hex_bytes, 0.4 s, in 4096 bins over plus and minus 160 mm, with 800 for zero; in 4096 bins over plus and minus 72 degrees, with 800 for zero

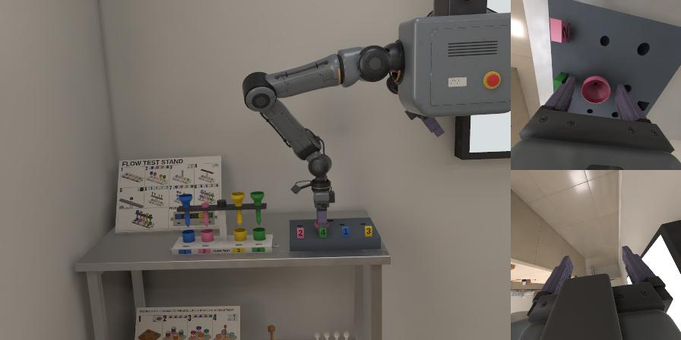R 607 239 1666, 57 81 -10, 16 0 99, 94. L 202 540 1620, 0 100 0, 7 0 100, 74. Camera 606, -1 20 98, 100 5 0

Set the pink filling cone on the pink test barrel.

8008008008008008000007FD7FF8068008008008E7
